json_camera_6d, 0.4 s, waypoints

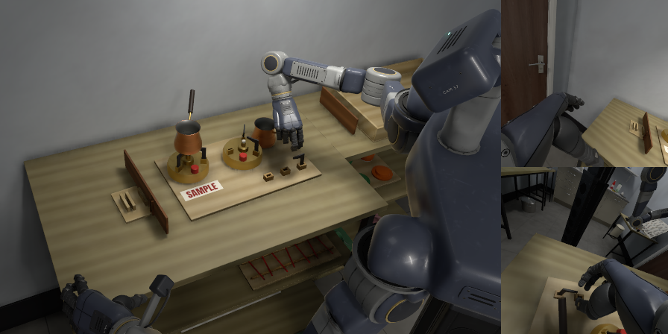R 128 -74 1507, 10 72 69, 21 67 -72, 20, tips 15 30 124, 23 64 125, 6 65 126, -10 40 66, -21 39 60. L -250 219 903, -9 -6 99, 95 28 10, 96, tips 15 12 123, 21 -106 124, 4 -106 125, -13 -107 122, -28 -104 102. Base. Camera 1052, 8 -74 -67
{"right": {"position": [0.128, -0.074, 1.507], "rotation": [0.973, -0.213, 0.086, 0.209, 0.666, -0.716], "gripper": 0.020, "thumb": [0.015, 0.030, 0.124], "index": [0.023, 0.064, 0.125], "middle": [0.006, 0.065, 0.126], "ring": [-0.010, 0.040, 0.066], "little": [-0.021, 0.039, 0.060]}, "left": {"position": [-0.250, 0.219, 0.903], "rotation": [0.287, -0.957, -0.035, 0.954, 0.282, 0.104], "gripper": 0.096, "thumb": [0.015, 0.012, 0.123], "index": [0.021, -0.106, 0.124], "middle": [0.004, -0.106, 0.125], "ring": [-0.013, -0.107, 0.122], "little": [-0.028, -0.104, 0.102]}, "base": [0.000, 0.000, 0.000]}

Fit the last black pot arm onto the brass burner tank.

{"right": {"position": [0.146, -0.055, 1.516], "rotation": [0.865, -0.423, 0.268, 0.491, 0.610, -0.622], "gripper": 0.020, "thumb": [0.015, 0.030, 0.124], "index": [0.023, 0.064, 0.125], "middle": [0.006, 0.065, 0.125], "ring": [-0.010, 0.040, 0.066], "little": [-0.021, 0.039, 0.060]}, "left": {"position": [-0.250, 0.219, 0.903], "rotation": [0.288, -0.957, -0.035, 0.953, 0.283, 0.104], "gripper": 0.096, "thumb": [0.015, 0.012, 0.123], "index": [0.021, -0.106, 0.124], "middle": [0.004, -0.106, 0.125], "ring": [-0.013, -0.107, 0.122], "little": [-0.028, -0.104, 0.102]}, "base": [0.000, 0.000, 0.000]}
